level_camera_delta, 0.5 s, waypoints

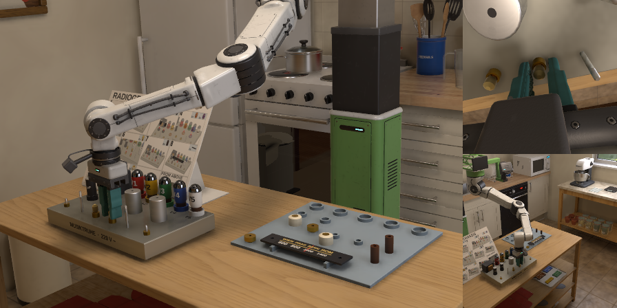R -307 536 1440, 0 100 0, 69 0 -73, 22. Base. Camera 608, -1 27 96, 100 5 0

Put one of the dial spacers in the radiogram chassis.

R502475500500498500511 B500500500
